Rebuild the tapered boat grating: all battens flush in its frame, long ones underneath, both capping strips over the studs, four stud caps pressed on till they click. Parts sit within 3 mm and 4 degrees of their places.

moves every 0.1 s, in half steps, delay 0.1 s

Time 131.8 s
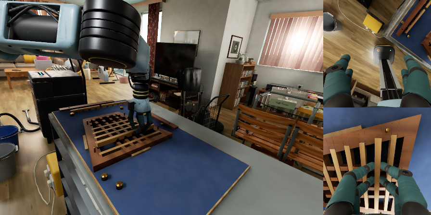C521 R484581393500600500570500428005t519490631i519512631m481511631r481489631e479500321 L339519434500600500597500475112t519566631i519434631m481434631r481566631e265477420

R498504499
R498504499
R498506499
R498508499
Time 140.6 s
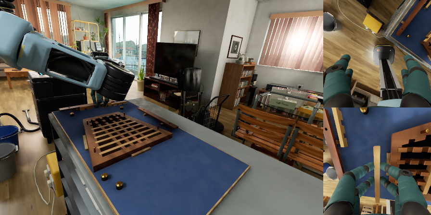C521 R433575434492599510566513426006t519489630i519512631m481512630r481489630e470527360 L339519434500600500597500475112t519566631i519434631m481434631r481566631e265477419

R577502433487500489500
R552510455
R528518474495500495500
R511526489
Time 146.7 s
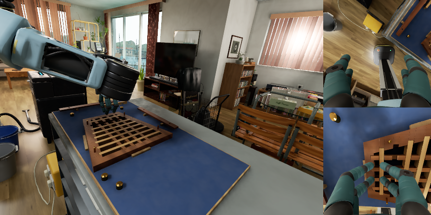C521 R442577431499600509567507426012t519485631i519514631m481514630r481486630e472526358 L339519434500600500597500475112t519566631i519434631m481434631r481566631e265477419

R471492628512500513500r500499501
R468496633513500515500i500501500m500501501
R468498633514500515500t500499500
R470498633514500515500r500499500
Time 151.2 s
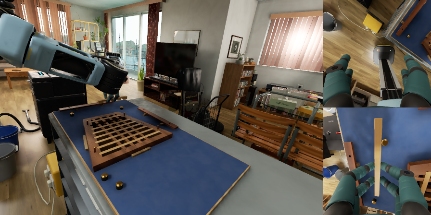C521 R436574454488598517565521427006t519490630i519513630m481512630r481489630e466527369 L339519434500600500597500475112t519566631i519434631m481434631r481566631e265477419

R522500355483500492500
R522500353483500490500
R521500359485500490500
R520502370485500492500
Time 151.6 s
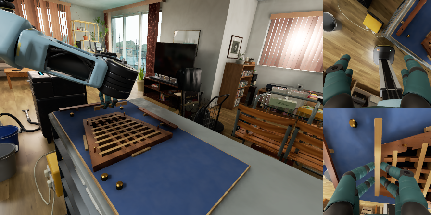C521 R440574430493599510565512425006t519490630i519513630m481512630r481489630e475523352 L339519434500600500597500475112t519566631i519434631m481434631r481566631e265477419

R515506396488498495500
R510514433491498496500
R505522465t499511496m500479490r500518492
R500530485
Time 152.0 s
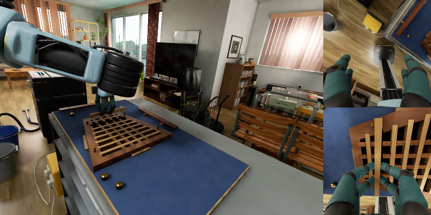C521 R443575414497600505566506425006t519490630i519513630m481512630r481489630e478519343 L339519434500600500597500475112t519566631i519434631m481434631r481566631e265477419

R498530494
R499526496
R499518498
hold
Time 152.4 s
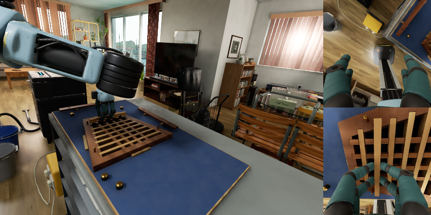C521 R443581413497600503566504425006t518490631i519512630m481511630r481489630e477520342 L339519434500600500597500475112t519566631i519434631m481434631r481566631e265477420

hold
hold
hold
R499500498503498503500
R499500498508494508500
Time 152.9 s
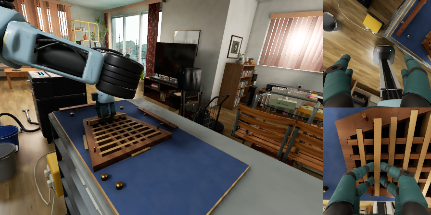C521 R443582413497600504566505425006t518490631i519512630m481511630r481489630e477520342 L339519434500600500597500475112t519566631i519434631m481434631r481566631e265477420

R499502496511492509500
R499502496
R499504498
R499506498
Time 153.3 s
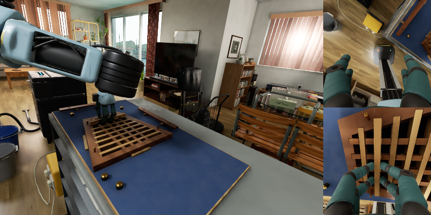C521 R443582413493599508568511428006t518490631i519512630m481511630r481489630e478518339 L339519434500600500597500475112t519566631i519434631m481434631r481566631e265477419

R499508498
R498510499
R498510499
R498512499
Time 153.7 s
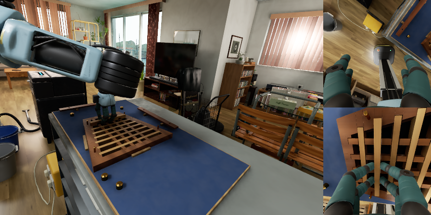C521 R443584413492599508569511428006t518490631i519512630m481511630r481489630e478519339 L339519434500600500597500475112t519566631i519434631m481434631r481566631e265477420

R499512498
R499512498
R499510498
R498510499
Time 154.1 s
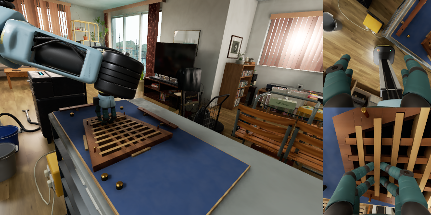C521 R443586413492599508569511428006t518490631i519512630m481511630r481489630e478519339 L339519434500600500597500475112t519566631i519434631m481434631r481566631e265477420

R498508499
R498506499
R499502498
hold
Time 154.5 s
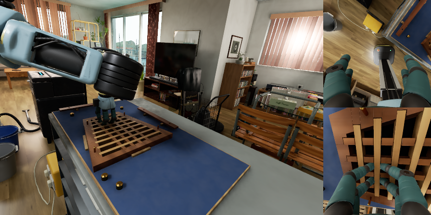C521 R443587413492599508569511428006t518489631i519512630m481511630r481489630e478520339 L339519434500600500597500475112t519566631i519434631m481434631r481566631e265477420

hold
R499500498t500506498i500489496m500489496r500509497
Rt500501500i500501500m500501500r500501500
Rt500498500i500502500m500502500r500498500
R499500498t500497500i500503500m500503500r500497500
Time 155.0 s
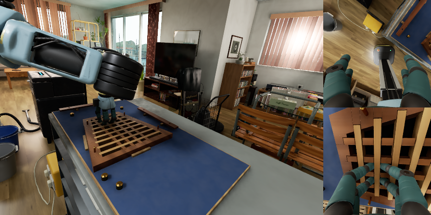C521 R443587413492599508569511428009t518488631i519514631m481513631r481487631e478520339 L339519434500600500597500475112t519566631i519434631m481434631r481566631e265477420

hold
R499496498
R499488498
R499478498t500494500i500507500m500507500r500495500
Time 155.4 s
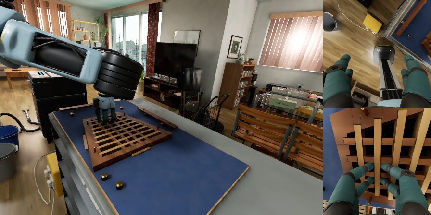C521 R443587413492599508569511428013t518486631i519515630m481514631r481485631e478520339 L339519434500600500597500475112t519566631i519434631m481434631r481566631e265477420

R498464501t500490500i500509500m500510500r500491500
R493454506
R479450529r500494500
R463452554498500499500t500498500
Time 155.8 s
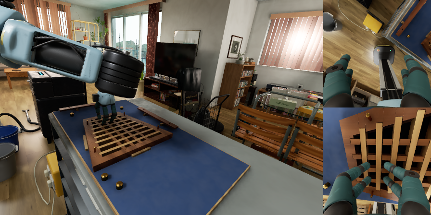C521 R443581414492599508569511428030t518477631i519523630m481523631r481478631e478519339 L339519434500600500597500475112t519566631i519434631m481434631r481566631e265477420

R446466583497500497500
R435478603495502495500
R428490613495502495500
R424494616496502495500
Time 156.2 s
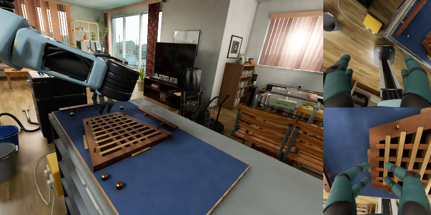C521 R434576428494600506568509428032t518476631i519524630m481524631r481476631e473525353 L339519434500600500597500475112t519566631i519434631m481434631r481566631e265477420

R424496616498502494500
R424496616498500492500
R424498616496500493500
R424498616
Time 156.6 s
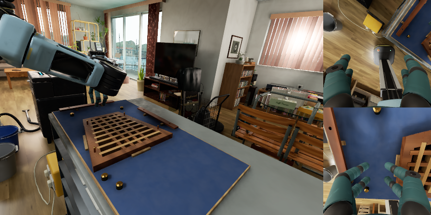C521 R420576450497600502568503427032t518476631i519524630m481524631r481476631e455528381 L339519434500600500597500475112t519566631i519434631m481434631r481566631e265477419

R429498611498502494500
R436498599
R454500573501502496500
R470504543
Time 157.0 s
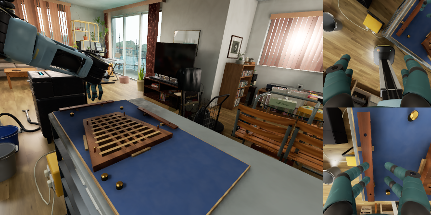C521 R409575467499600499568500426032t518476631i519524630m481524631r481476631e436523395 L339519435500600500597500475112t519566631i519434631m481434631r481566631e265477419

R487504520503500497500
hold
hold
hold
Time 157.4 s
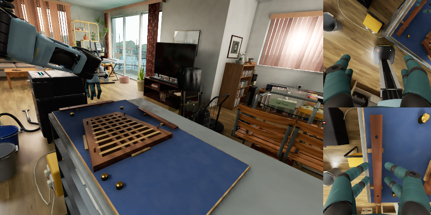C521 R407576470500600500568500426032t518476631i519524630m481524631r481476631e432521397 L339519434500600500597500475112t519566631i519434631m481434631r481566631e265477419

hold
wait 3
R503500495
hold
hold
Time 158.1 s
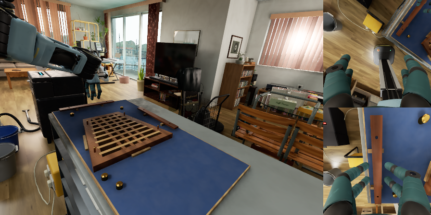C521 R407576470500600500568500426032t518476631i519524630m481524631r481476631e432522397 L339519434500600500597500475112t519566631i519434631m481434631r481566631e265477419

hold
R501504498
R499512498
R499524498
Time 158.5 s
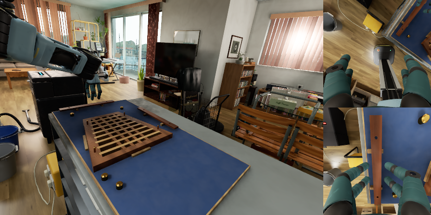C521 R408577470500600500568500426032t518476631i519524630m481524631r481476631e432522397 L339519434500600500597500475112t519566631i519434631m481434631r481566631e265477419

R499534498500498500500
R499540498
R499540496
R501532496
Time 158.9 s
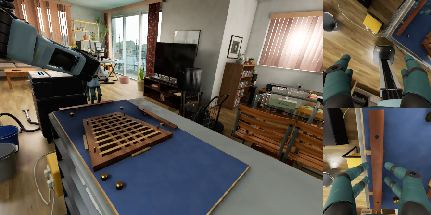C521 R407583470500600500568500427032t518476631i519524630m481524631r481476631e431523397 L339519434500600500597500475112t519566631i519434631m481434631r481566631e265477419

R501524496
R501514498
hold
hold
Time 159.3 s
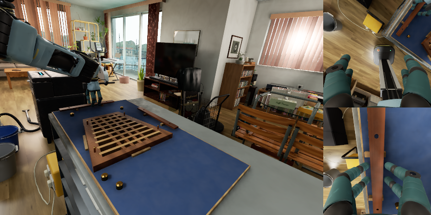C521 R408587470500600500568500427032t518476631i519524630m481524631r481476631e430525397 L339519434500600500597500475112t519566631i519434631m481434631r481566631e265477419

hold
Rt500505500i500496500m500496500r500505500
hold
Rt500505500m500496500
Rt500501500i500500501m500496500r500505500
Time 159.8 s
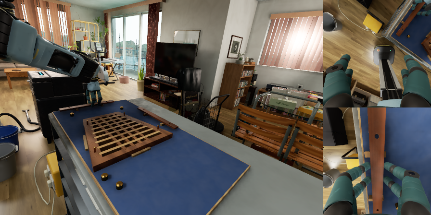C521 R408587470500600500568500427026t518480631i519522631m481521631r481480631e429525397 L339519434500600500597500475112t519566631i519434631m481434631r481566631e265477419

Rt500504499i500495499m500495499r500506499
Rt500511496i500483494m500484494r500516494
Rt500518492i500473488m500474488r500526488
Rt500518492i500472487m500472487r500527487
R499494496
R499484496
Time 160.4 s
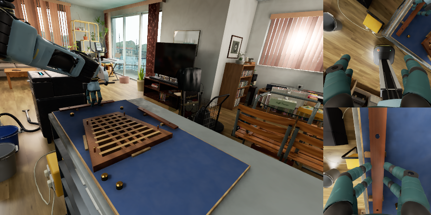C521 R408587470500600500568500427022t518482630i519520630m481520630r481482630e429525397 L339519434500600500597500475112t519566631i519434631m481434631r481566631e265477419

R501470496
R503456495
R513448488500506500500
R531446477500514500500
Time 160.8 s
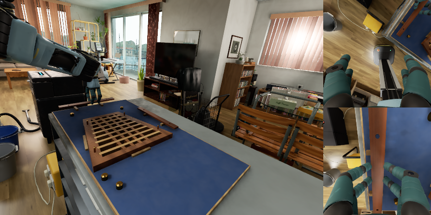C521 R408581470500600500568500426022t518482630i519520630m481520630r481482630e432523397 L339519435500600500597500475112t519566631i519434631m481434631r481566631e265477419

R553454460501526502500
R576468446499536502500e577516456
R593484433498544501500
R600494427498548501500
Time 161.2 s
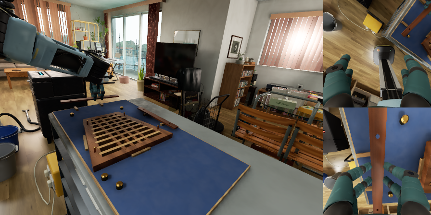C521 R417575464500600501556501417022t518482630i519520630m481520630r481482630e441524392 L339519434500600500597500475112t519566631i519434631m481434631r481566631e265477419

R604498426498548501500
R603500424498550501500
R604500426498550501500
R604500426498550501500
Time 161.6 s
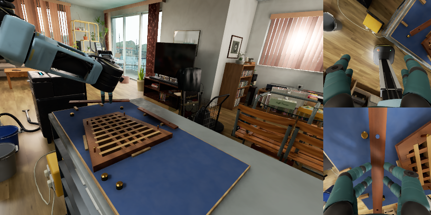C521 R434574452500600501531501405022t518482630i519520630m481520630r481482630e456527380 L339519434500600500597500475112t519566631i519434631m481434631r481566631e265477419

R604500426498550501500
R603500424498548501500
R603500424498550501500
R602498426498548501500
